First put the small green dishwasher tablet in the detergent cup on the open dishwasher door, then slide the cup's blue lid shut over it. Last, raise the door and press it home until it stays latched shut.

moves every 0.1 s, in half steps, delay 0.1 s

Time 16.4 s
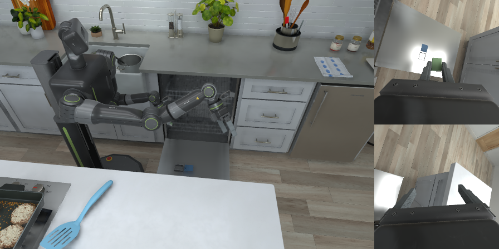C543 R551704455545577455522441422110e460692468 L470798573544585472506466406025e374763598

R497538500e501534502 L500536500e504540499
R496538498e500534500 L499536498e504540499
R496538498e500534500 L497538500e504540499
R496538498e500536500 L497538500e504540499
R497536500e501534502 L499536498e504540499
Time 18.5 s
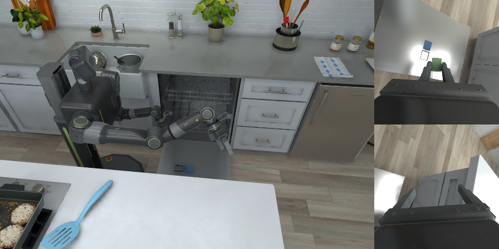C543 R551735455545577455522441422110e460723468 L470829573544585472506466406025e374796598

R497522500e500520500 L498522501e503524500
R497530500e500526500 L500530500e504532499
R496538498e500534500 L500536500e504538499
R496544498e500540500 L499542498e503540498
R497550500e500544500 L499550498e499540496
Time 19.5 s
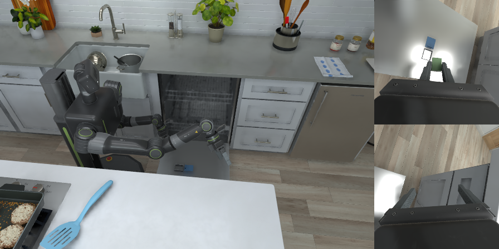C543 R551756455545577455522441422110e460743468 L470850573544585472506466406025e374814598

R497536500e500534500 L500536500e504540499
R496538498e500536500 L500538500e503540500
R498538497e500534500 L499538498e502540499
R499538498e500534500 L497536500e502540499
R497538500e501536502 L498538501e503540500
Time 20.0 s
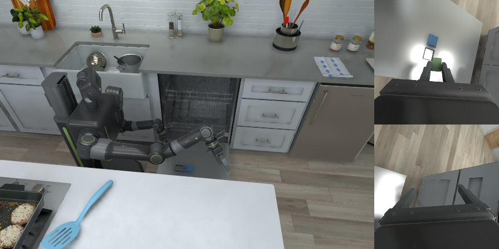C543 R551767455545577454522441422110e460754468 L470861573544585472506466406025e374825598

R497538500e500536500 L500538500e503540500
R497536500e500536500 L499536498e503540498
R497538500e500536500 L499538498e503540498
R497538500e500536500 L500538500e502540499
R497536500e500534500 L500536500e503540500
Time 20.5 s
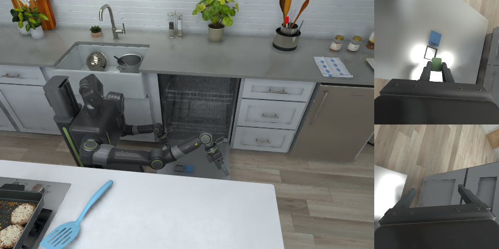C543 R551778455545577455522441422110e460765468 L470872573544585472506466406025e374836598

R497536500e500536500 L500536500e503540500
R496536498e500536500 L498536501e503540500
R498538497e500536500 L497536500e502540499
R499538498e500536500 L499538498e502540499
R497540500e500536500 L500540500e503540498
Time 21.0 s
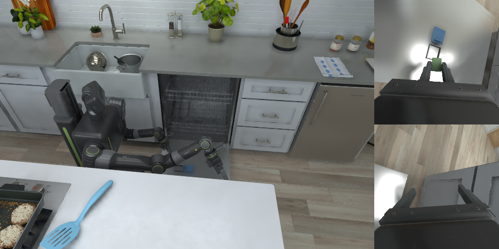C543 R551789455545577455522441422110e460776468 L470883573544585472506466406025e374847598

R497536500e500536500 L500536500e503540500
R497538500e500538500 L500538500e502540499
R497536500e500536500 L500536500e502540499
R497538500e500536500 L499538498e502540499
R497538500e500536500 L499536498e502540499
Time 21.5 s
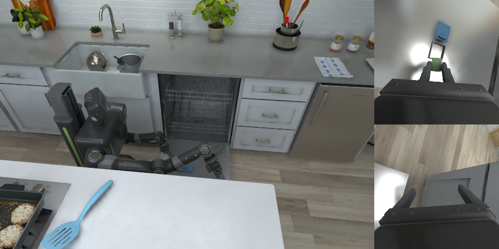C543 R551800455545577455522441422110e460787468 L470894573544585472506466406025e374858598

R499534498e501532502 L500534500e503540500
R499526498e503528500 L500526500e504540502
R497516500e503520500 L498516501e504530502
R497508500 L500508500e503514500
hold
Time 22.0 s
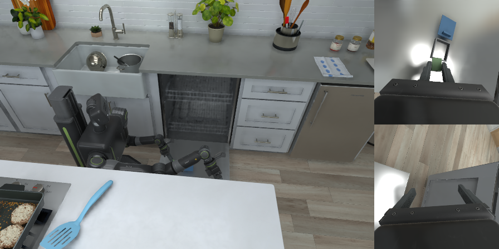C543 R551808455545577455522441422110e460796468 L470902573544585472506466406025e375869599

L499502498
hold
hold
hold
L526500482500500497500
L551504464501498494500
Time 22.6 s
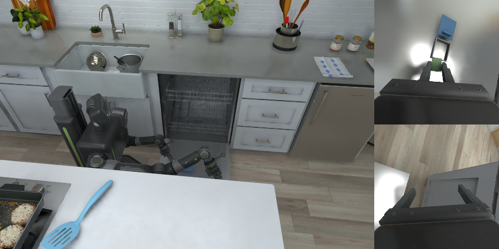C543 R551808455545577455522441422110e460796468 L470902573544585472506466406025e375869598

L559520462503498493500
L550538467501498494500
L528546481499498496500
L508544494
L498528501
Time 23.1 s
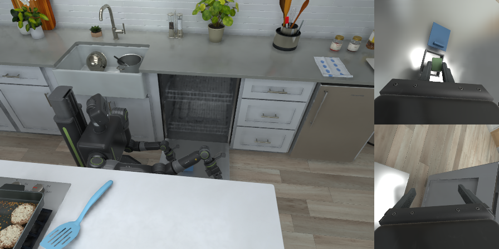C543 R551808455545577455522441422110e460796468 L483910565549583473506466406025e384871587

L497508500
hold
hold
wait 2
L501500502
hold
